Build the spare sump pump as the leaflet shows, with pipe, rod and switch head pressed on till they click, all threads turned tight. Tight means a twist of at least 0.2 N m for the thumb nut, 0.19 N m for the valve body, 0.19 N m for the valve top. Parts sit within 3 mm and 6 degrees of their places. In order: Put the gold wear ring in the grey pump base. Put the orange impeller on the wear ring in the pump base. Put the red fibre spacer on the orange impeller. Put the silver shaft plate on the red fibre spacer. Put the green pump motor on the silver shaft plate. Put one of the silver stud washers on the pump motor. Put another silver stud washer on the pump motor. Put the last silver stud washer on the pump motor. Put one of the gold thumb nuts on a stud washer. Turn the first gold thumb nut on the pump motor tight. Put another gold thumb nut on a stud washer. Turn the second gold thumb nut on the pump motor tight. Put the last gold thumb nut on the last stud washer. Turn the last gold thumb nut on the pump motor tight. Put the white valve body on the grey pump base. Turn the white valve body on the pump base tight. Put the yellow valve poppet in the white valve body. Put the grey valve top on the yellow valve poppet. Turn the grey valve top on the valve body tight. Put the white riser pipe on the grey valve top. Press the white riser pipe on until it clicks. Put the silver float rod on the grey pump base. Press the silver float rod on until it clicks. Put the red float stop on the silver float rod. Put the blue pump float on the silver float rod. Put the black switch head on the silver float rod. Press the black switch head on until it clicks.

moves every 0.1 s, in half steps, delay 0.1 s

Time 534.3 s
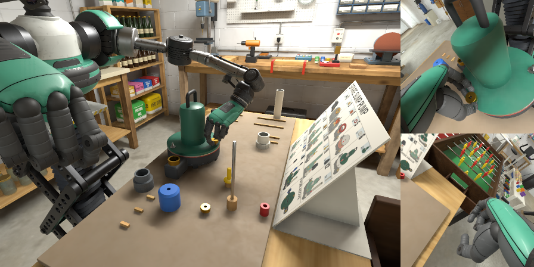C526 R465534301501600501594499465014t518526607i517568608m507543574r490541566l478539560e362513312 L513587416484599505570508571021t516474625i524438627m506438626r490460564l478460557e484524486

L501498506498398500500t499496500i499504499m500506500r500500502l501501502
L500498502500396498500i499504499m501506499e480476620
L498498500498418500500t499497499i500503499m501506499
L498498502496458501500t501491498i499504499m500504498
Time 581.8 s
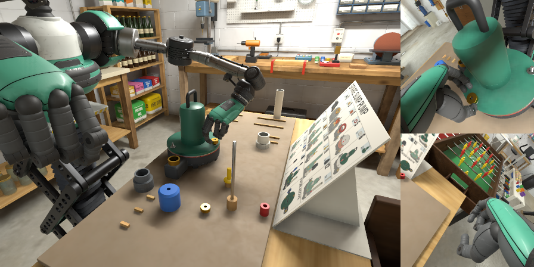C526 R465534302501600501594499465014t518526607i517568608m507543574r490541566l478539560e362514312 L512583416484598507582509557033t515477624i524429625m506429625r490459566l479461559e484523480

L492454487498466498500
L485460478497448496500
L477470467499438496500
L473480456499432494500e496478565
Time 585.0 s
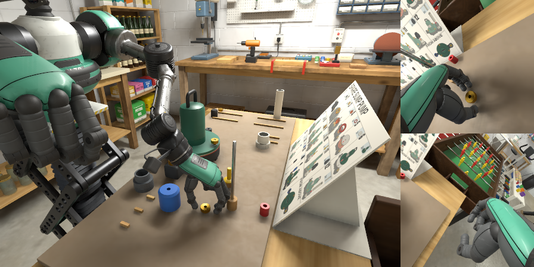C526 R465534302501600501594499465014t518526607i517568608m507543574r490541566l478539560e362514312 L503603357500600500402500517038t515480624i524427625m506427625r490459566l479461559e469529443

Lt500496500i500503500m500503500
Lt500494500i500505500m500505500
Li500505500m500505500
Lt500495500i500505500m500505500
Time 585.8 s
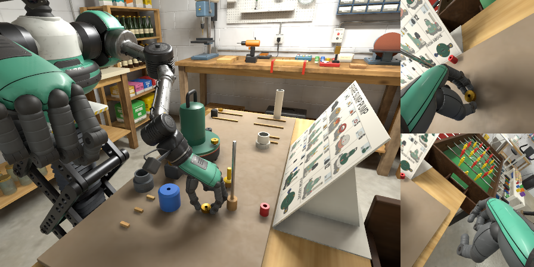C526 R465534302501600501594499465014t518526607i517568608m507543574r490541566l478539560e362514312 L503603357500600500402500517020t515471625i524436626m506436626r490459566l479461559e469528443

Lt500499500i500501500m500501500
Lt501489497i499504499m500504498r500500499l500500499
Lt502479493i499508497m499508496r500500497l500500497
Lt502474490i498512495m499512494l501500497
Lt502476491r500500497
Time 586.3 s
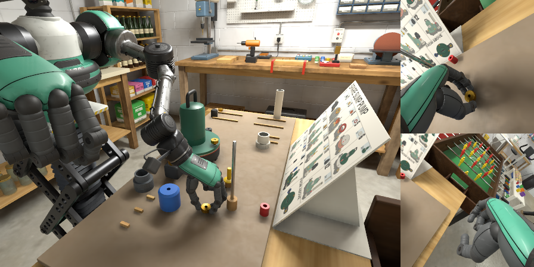C526 R465534302501600501594499465014t518526607i517568608m507543574r490541566l478539560e362514312 L503603357500600500402500517016t516469624i524438625m506437625r490460564l478461558e469528443

Lt502476491i498513496m500513494r500500497l501499498
Ll501499498
Lr500500497l500500498
Lr500499497l500500498
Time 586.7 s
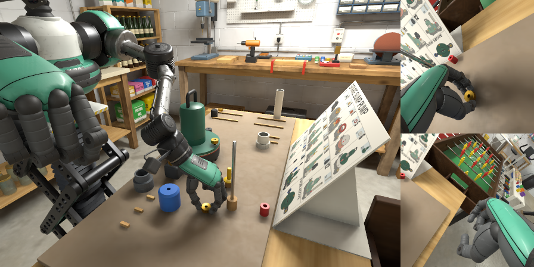C526 R465534302501600501594499465014t518526607i517568608m507543574r490541566l478539560e362514312 L503603357500600500402500517016t516469624i524439625m507438625r490460561l479460555e469528443

L500496500
L500484500t502475491m499513495r500499497l500499498e503500506
L498470502500504500500e510502513
L495458507500516500500e523502531
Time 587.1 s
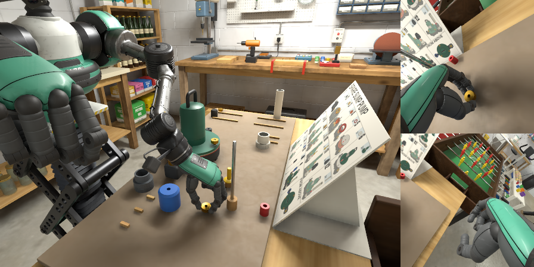C526 R465534302501600501594499465014t518526607i517568608m507543574r490541566l478539560e362513312 L503600357500600500402500518016t515469624i524439625m507438625r490459558l478460553e470528445

L494450511500532500500r500499499l500499499e535492547
L489446520500550500500e544482566
L482448529500562502500e546474580
L481454535500566502500e541474583
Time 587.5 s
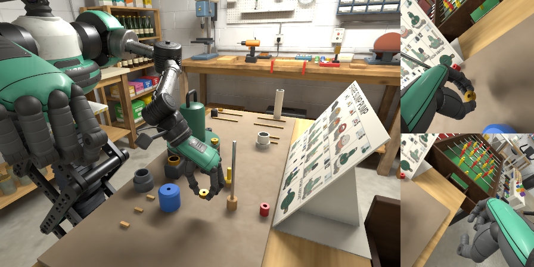C526 R465534302501600501594499465014t518526607i517568608m507543574r490541566l478539560e362513312 L501590360501600500411500545016t515469624i524439625m507438625r490458556l478458551e479525458

L479464537500568500500e532478578
L479470536500570500500
L479476536500570502500
L481478535500568502500
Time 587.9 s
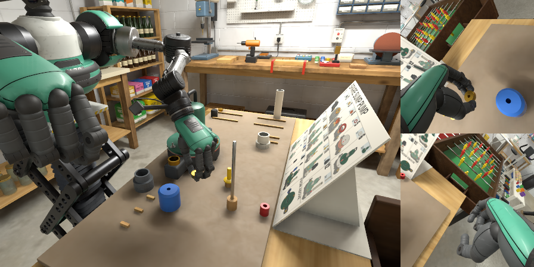C526 R465534302501600501594499465014t518526607i517568608m507543574r490541566l478539560e362513312 L497582368501600500445501583016t515469624i524439625m507438625r490458556l478458551e484521475

L483480533500568502500
L483484533502568502500
L483486533502568502500
L485488533500570502500
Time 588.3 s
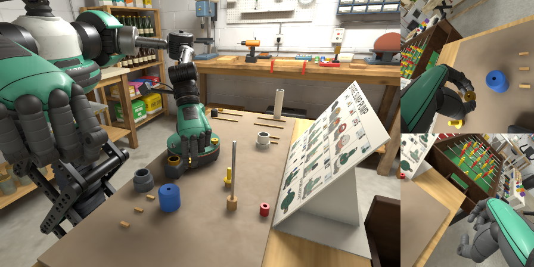C526 R465534302501600501594499465014t518526607i517568608m507543574r490541566l478539560e362513312 L493578375502600501492499600016t515469624i524439625m507438625r490458556l478458551e485521483

L485488533501570504500
L485490533501568504500
L485490533500568502500e499508490
L485492533502568502500
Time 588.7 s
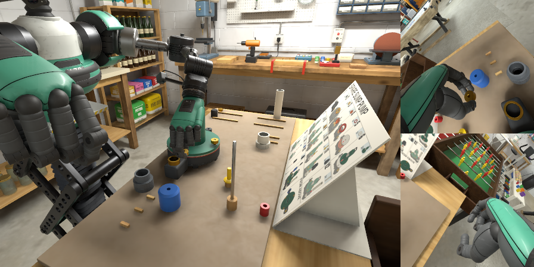C526 R465534302501600501594499465014t518526607i517568608m507543574r490541566l478539560e362513312 L489576382501600500543500590015t515469624i524439625m507438625r490458556l478458551e484524484

L484490531502570502500
L485494533502570502500
L487494532502568502500
L487496532502568502500e497494468
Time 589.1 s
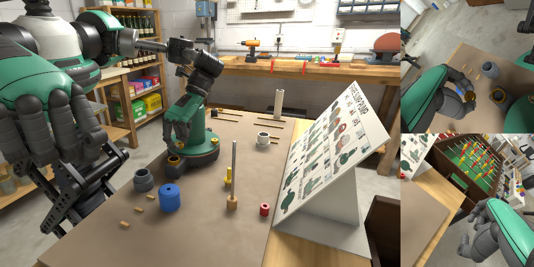C526 R465534302501600501594499465014t518526607i517568608m507543574r490541566l478539560e362513312 L486574389501600500582499557015t515469624i524439625m507438625r490458556l478458551e484525479

L485498533502568502500e497492468
L487498534502568502500e498486470
L487498536502570502500e496486472
L487500536502570502500e496488472
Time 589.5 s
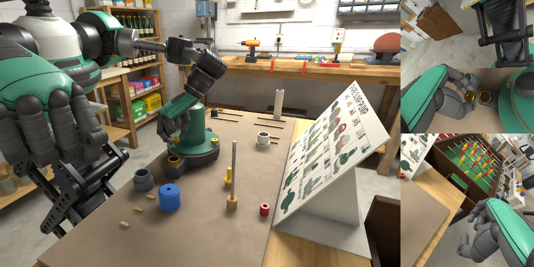C526 R465534302501600501594499465014t518526607i517568608m507543574r490541566l478539560e362514312 L483573397501600499600500510015t515469624i524439625m507438625r490458556l478458551e484523473

L490502538502568500500
L490504538502568500500
L488508538504568499500e500476486
L490512540504568499500e502452488
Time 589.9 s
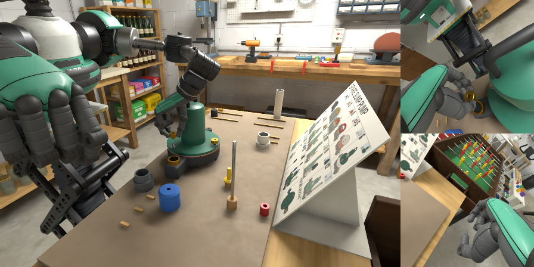C526 R465534302501600501594499465014t518526607i517568608m507543574r490541566l478539560e362514312 L480574405500600499591499459015t515469624i524439625m507438625r490458556l478458551e483520471

L492514542502568502500e501446494
L492522538502562502500e499460496
L493526533502554500500e500482498
L495526521502538500500e500500498
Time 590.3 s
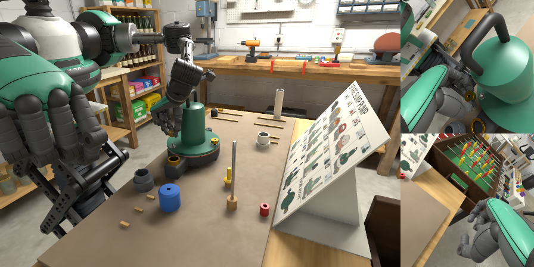C526 R465534302501600501594499465014t518526607i517568608m507543574r490541566l478539560e362514312 L478578413500600500562500421015t515469624i524439625m507438625r490458556l478458551e484512470

L500520510500522502500e499504496
L500512502500510502500
hold
hold
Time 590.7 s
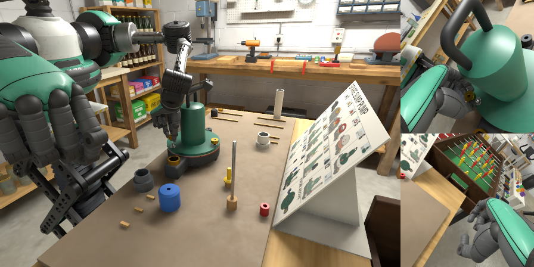C526 R465534302501600501594499465014t518526607i517568608m507543574r490541566l478539560e362514312 L478582415500600500549500413015t515469624i524439625m507438625r490458556l478458551e484512470

hold
L500504498502498498500
L501508494
L501510496502500498500
